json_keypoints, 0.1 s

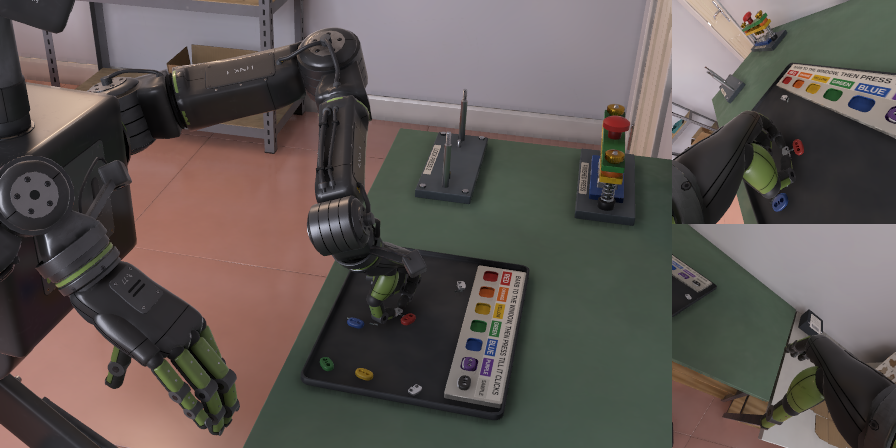R 384 -274 211, 0 0 -100, 100 0 0, 96, tips 15 -12 123, 21 106 124, 4 106 125, -13 107 122, -28 104 102. L 476 181 4, 1 3 -100, -31 -95 -3, 5, tips 18 -32 107, 18 -60 108, 7 -45 62, -10 -42 56, -22 -41 51. Base. Camera 745 -843 789, -28 81 -52, 94 33 0
{"right": {"points": [383.4, -274.1, 331.0, 325.9, -274.4, 210.8, 441.9, -274.2, 211.2], "thumb": [14.9, -12.0, 123.1], "index": [21.1, 105.6, 124.2], "middle": [4.0, 106.3, 125.3], "ring": [-12.5, 106.7, 121.6], "little": [-28.1, 104.4, 102.2]}, "left": {"points": [474.0, 177.3, 124.4, 471.5, 168.7, 4.0, 479.5, 192.8, 4.9], "thumb": [17.7, -31.9, 106.8], "index": [18.2, -60.1, 108.4], "middle": [6.6, -44.7, 62.5], "ring": [-10.0, -42.2, 56.3], "little": [-21.6, -41.4, 51.1]}, "base": [0.0, 0.0, 0.000]}

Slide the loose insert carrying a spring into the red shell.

{"right": {"points": [383.2, -274.1, 331.1, 325.8, -274.4, 210.8, 441.8, -274.3, 211.4]}, "left": {"points": [475.7, 176.6, 123.9, 474.2, 170.6, 3.7, 480.5, 189.6, 4.3], "thumb": [18.4, -37.3, 104.6], "index": [19.1, -54.9, 106.1], "middle": [6.5, -44.9, 63.3], "ring": [-10.5, -41.7, 56.8], "little": [-21.2, -41.4, 51.1]}, "base": [-0.1, -0.1, 0.000]}
